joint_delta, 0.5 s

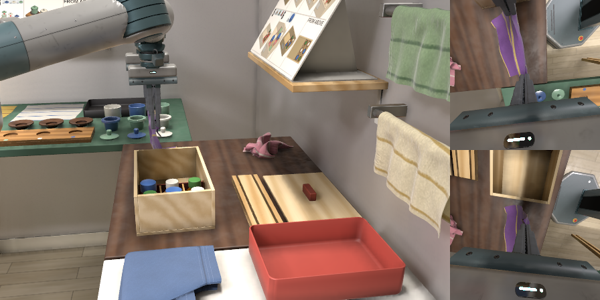R joints 106 0 -102 94 -75 77 1, 518 126 147, 0 -1 -100, -100 1 0, 2. L joints 97 56 -90 121 96 -93 -25, 510 288 157, 0 0 -100, -100 1 0, 2. Torso joints 629. Base. Camera 476 -1122 532, 18 92 -35, 98 -19 0

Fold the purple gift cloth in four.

R494501494515490492508498 L489504496517489509520502 B500500500
